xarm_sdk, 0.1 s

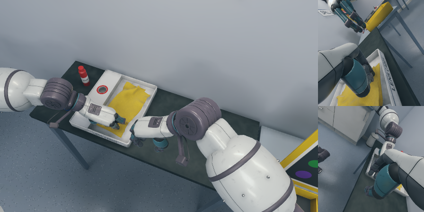R 556 -120 133, 1 0 -100, -6 100 0, 37, tips 21 29 153, 30 87 154, 6 87 154. L 607 55 24, 28 -21 -94, -14 96 -25, 0, tips 30 -54 100, 26 -61 154, 8 -55 93. Base. Camera 314 -240 777, 51 20 -84, 43 -90 4
right.set_servo_cartesian([555.6, -120.1, 132.5, -179.9, 0.3, -176.4])
right.set_gripper_position(265)
right.move_thumb(21.4, 29.3, 153.1)
right.move_index(29.7, 87.0, 154.3)
right.move_middle(5.8, 86.7, 154.0)
left.set_servo_cartesian([607.0, 55.3, 24.3, -164.9, 13.8, -168.0])
left.set_gripper_position(0)
left.move_thumb(29.7, -54.0, 100.0)
left.move_index(25.5, -61.2, 154.1)
left.move_middle(8.2, -54.5, 92.7)
base.move(0.0, 0.0, 0.0)

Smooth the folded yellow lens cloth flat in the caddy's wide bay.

right.set_servo_cartesian([555.6, -120.1, 132.6, -179.9, 0.3, -176.4])
right.set_gripper_position(264)
right.move_thumb(21.4, 29.5, 153.2)
right.move_index(29.7, 87.1, 154.3)
right.move_middle(5.8, 86.6, 154.0)
left.set_servo_cartesian([595.7, 53.8, 18.8, -165.4, 13.4, -168.4])
left.move_thumb(30.0, -54.5, 99.8)
left.move_index(25.6, -60.4, 153.9)
left.move_middle(8.6, -54.3, 93.2)
base.move(0.1, -0.1, 0.0)
